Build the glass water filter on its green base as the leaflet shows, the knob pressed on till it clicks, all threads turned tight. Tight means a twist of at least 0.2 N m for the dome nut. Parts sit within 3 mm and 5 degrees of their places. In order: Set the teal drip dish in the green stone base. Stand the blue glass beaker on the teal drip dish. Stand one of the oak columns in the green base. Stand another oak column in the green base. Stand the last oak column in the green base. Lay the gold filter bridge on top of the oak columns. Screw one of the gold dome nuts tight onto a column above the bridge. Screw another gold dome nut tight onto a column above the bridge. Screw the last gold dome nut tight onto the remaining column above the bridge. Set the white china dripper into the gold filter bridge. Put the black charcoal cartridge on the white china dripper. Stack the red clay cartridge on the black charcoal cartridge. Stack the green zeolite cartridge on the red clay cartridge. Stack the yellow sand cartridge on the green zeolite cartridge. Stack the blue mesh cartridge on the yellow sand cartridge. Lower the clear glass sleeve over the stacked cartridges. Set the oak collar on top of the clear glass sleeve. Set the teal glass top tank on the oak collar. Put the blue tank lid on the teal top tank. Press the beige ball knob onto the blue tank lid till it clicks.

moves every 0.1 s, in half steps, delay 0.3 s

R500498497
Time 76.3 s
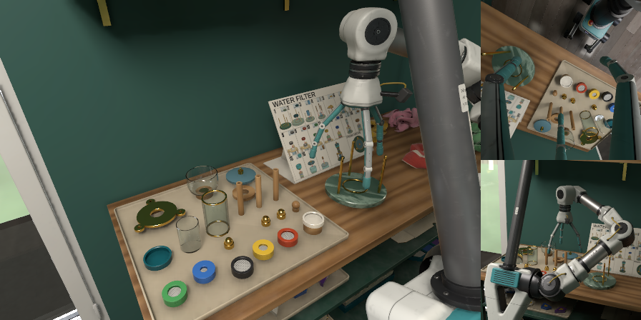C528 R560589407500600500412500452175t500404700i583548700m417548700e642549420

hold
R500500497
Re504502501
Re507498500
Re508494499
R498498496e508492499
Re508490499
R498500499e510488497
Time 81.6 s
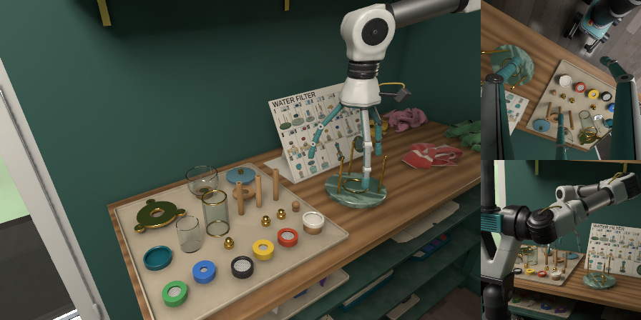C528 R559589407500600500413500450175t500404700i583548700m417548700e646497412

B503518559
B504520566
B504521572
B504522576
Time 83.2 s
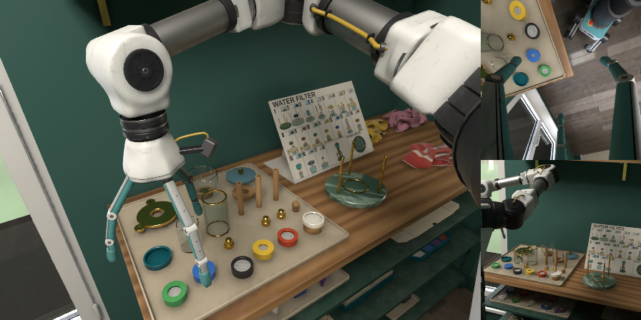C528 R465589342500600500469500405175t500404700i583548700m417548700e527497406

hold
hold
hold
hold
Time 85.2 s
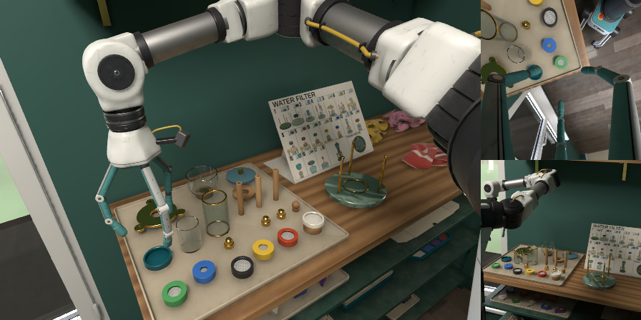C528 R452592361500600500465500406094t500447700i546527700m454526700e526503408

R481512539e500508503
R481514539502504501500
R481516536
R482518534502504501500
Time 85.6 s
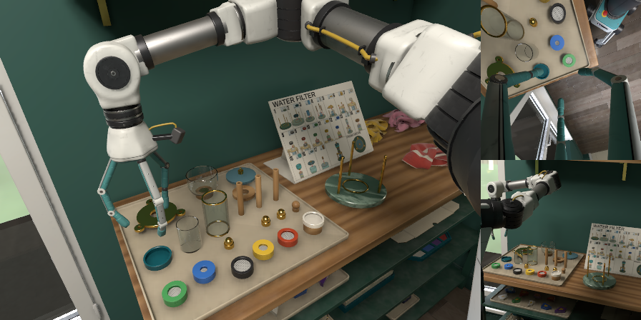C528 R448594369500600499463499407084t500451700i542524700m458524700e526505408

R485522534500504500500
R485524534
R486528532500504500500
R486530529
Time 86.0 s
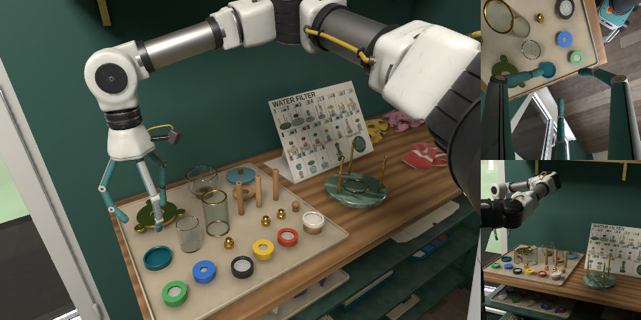C528 R445597376500600500461500408084t500452700i541524700m458524700e526506409

R488534526502504501500
R489536522
R491538518502504501500
R493540517
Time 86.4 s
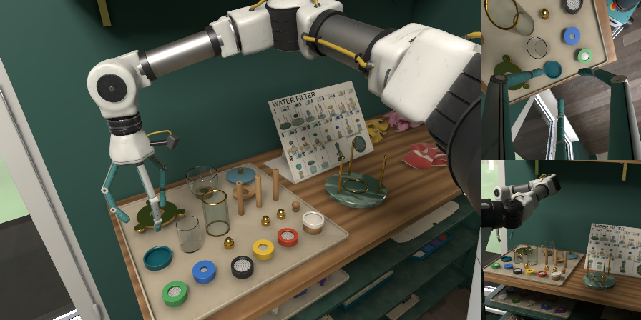C528 R442603382500600499459500409084t500452700i541524700m458524700e525509409

R494540515500504500500
R496542512500504500500
R496542509
R496544505502504501500
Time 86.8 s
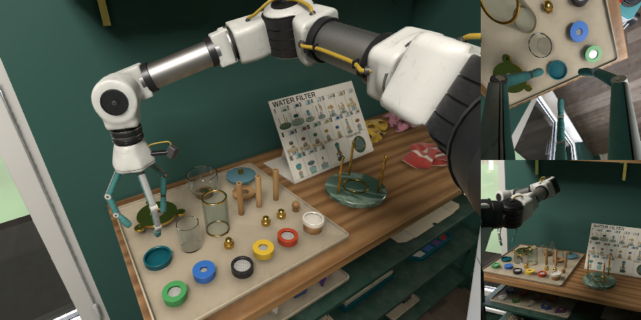C528 R440610386500600500457500410084t500452700i541524700m458524700e523512409

R498544503
R499546502500504500500
R500546500500504500500e490522497
R501544498e488520496
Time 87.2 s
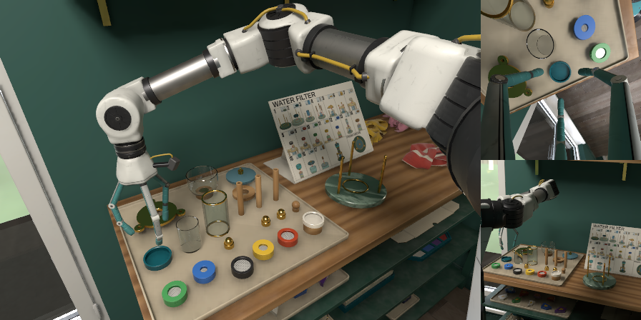C528 R439618388500600500455500411084t500452700i541524700m458524700e521516409

R501540498e492514497
R501534498502502501500e493518500
R503524500e497514500
hold
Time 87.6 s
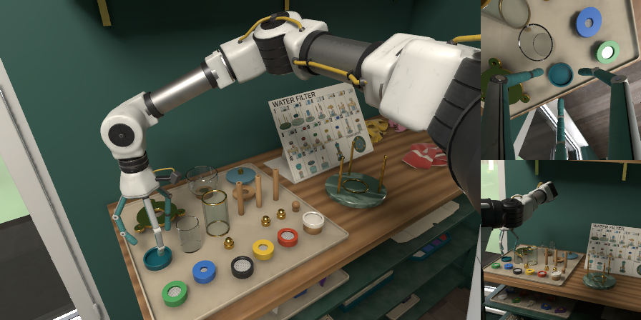C528 R439626388501600500454500411084t500452700i541524700m458524700e519519408

hold
hold
hold
hold
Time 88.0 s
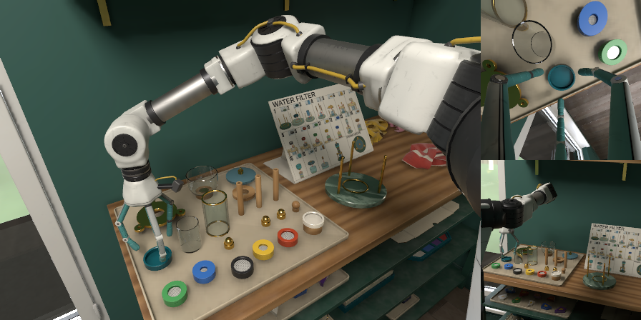C528 R439631389500600500453500412084t500452700i541524700m458524700e518521408

hold
R501496496
R502494494
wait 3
R501516498
R500534497t500503500i498498500m503499500
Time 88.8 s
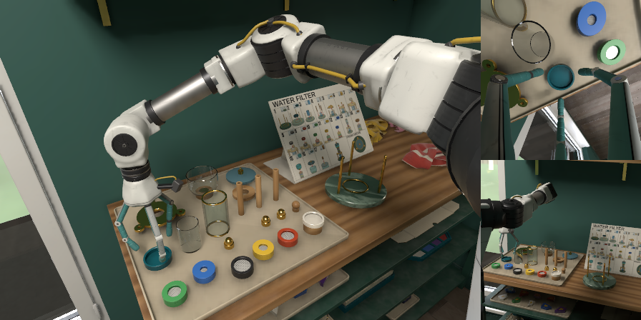C528 R439630388500600500453500412084t500452700i541524700m458524700e518521408

R500544497t500505500i496497500m504498500
R501538496t500505500i496497500m504498500
R502522497t500505500i496498500m504497500
Rt500505500i495498500m504497500
Rt500505500i495498500m505497500
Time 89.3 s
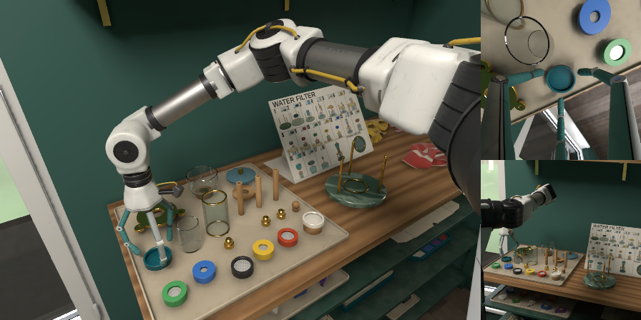C528 R439635388500600500453500412079t500454700i540523700m461523700e517523407

Rt500505500i495497500m505498500
Rt500502500i498499500m502499500
Rt500506499i493495499m507495499
Rt500510498i487492497m513492497
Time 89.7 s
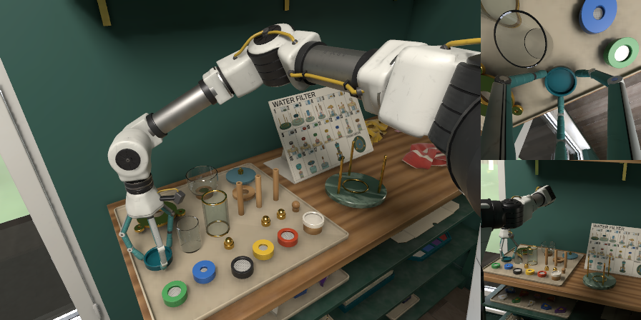C528 R439638388500600500453500412068t500460700i534520700m465521700e517525407

R501494498t500512497i485491496m516490496
R501472498
R501442498t500511498i486492497m515491497
R502406497500502500500
R504380498
R513368502
R526366509e546446515
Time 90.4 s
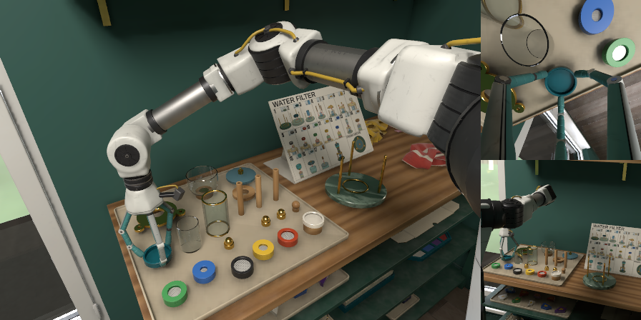C528 R439635388500600500453500412066t500462699i533519699m465520700e518523407

R547374517500502500500e562454521
R567386527e580462527
R590410537e598480533
R604432545498502499500e614506537
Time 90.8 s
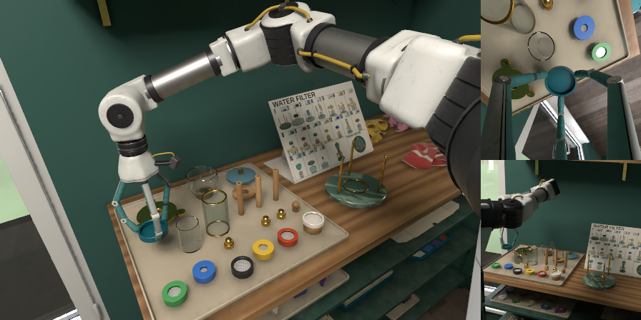C528 R441613389500600500452500412066t500462699i533519699m465520700e524514410

R616456549e620530536
R622472553
R624484554501502498500
R624488554
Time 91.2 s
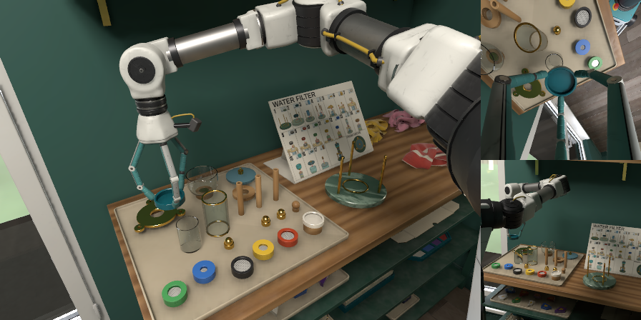C528 R454596395499600500451500413066t500462699i533519699m465520700e541509415

R625492553
R625492553
R625492553500502497500
R625492553
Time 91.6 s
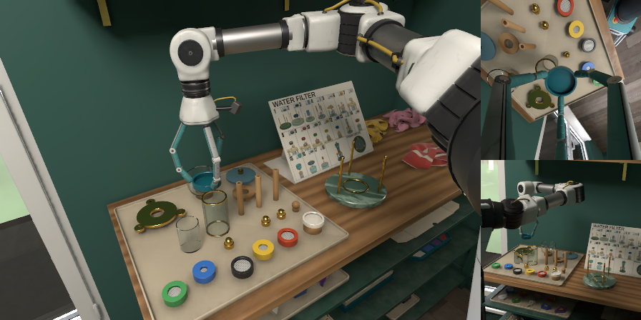C528 R476593405499600500450499413066t500462699i533519699m465520700e564517420

R625492553501502498500
R625492553501502498500i485493497m514490497e605578466
R625492553e597574460
R622492553e595554456
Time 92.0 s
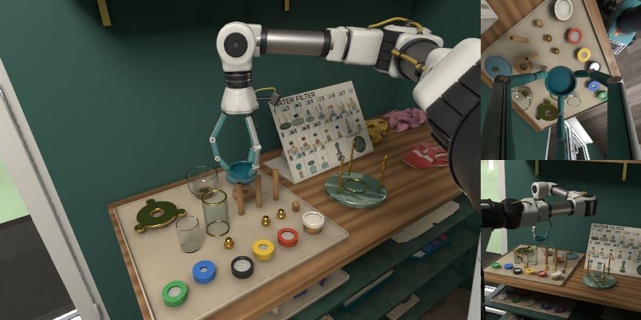C528 R498592415499600499449499414066t500462699i533519699m465520700e587529419

R622492553501502498500e592526453
R625492553e598502448
R627492554501502498500e591484448
R625490553i486492497m515492497e590466445
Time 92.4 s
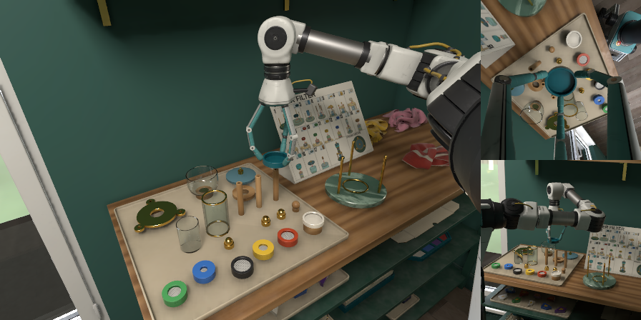C528 R520591425499600500449499414066t500462699i533520699m465519700e605542412

R624490554501502498500e587452443
R624490554
R624490554501502498500
R624492554
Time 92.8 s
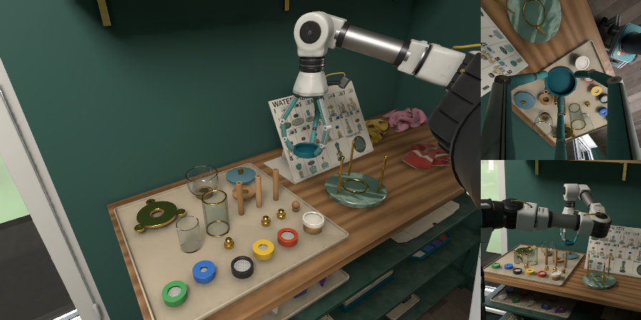C528 R542590435499600499448499415066t500462699i533520699m465520700e622541403

R624494554501502498500
R618500552
R598520543e535440463
R572542531e525452473
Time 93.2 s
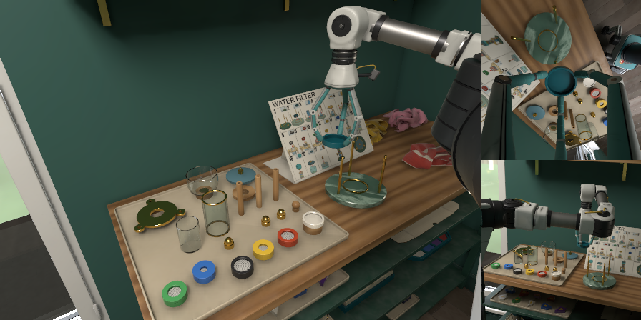C528 R564589445500600499447499415066t500462699i533520699m465520700e634536393

R542550517501502498500
R518546506
R503528502
R498512499
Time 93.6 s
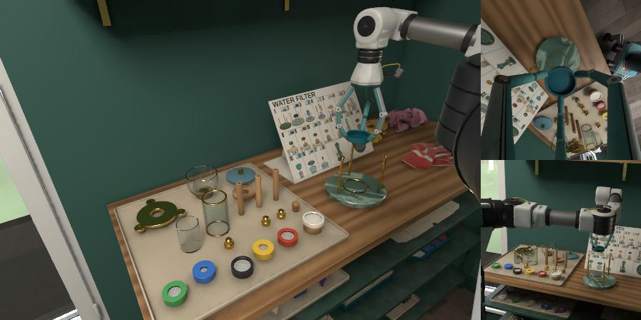C528 R582592454500600499446500416066t500462699i533520699m465520700e641529386

hold
hold
hold
hold
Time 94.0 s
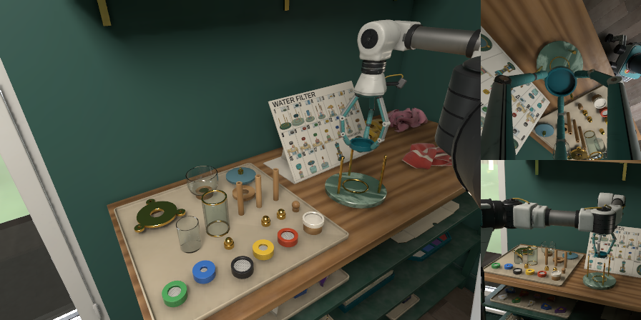C528 R585598455500600500446500416066t500462699i533520699m465520700e642530385

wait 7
R497498498
hold
hold
R497498498
hold
hold
hold
hold
R499498502
